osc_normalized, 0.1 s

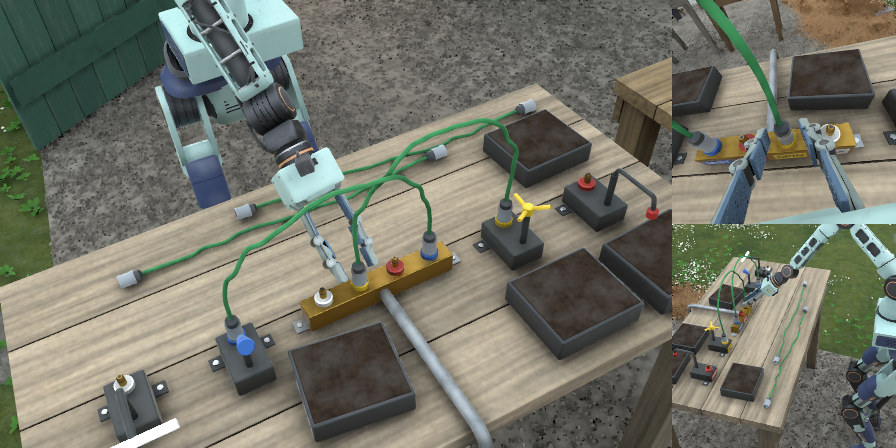R 735 -31 85, 75 11 -65, 14 -99 0, 46. Base. Camera 1409 -306 900, -66 25 -71, 43 90 -9

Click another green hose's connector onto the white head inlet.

[-0.020, -0.014, 0.005, -0.019, 0.009, 0.016, 0.34, 0.000, 0.000, 0.000]
